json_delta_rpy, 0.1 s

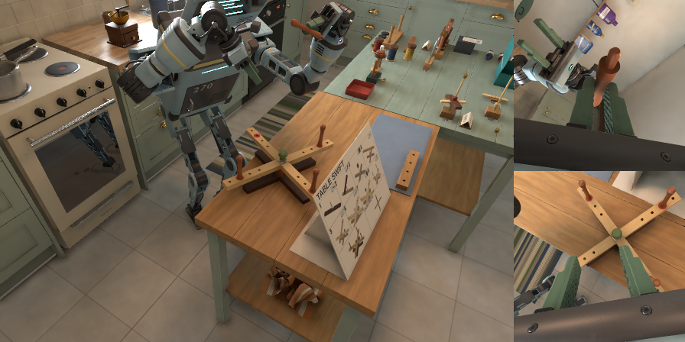R 550 -94 1190, 23 52 -82, 89 -46 -5, 45. L 567 90 1303, 25 -97 5, 45 16 88, 13. Base. Camera 1324 -670 1661, -59 46 -67, 59 81 3

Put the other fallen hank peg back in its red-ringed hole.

{"right": {"position": {"x": -5.1, "y": 8.9, "z": 17.2}, "rotation": {"roll": 3.5, "pitch": -0.5, "yaw": -2.2}}, "left": {"grip": 0.09}}
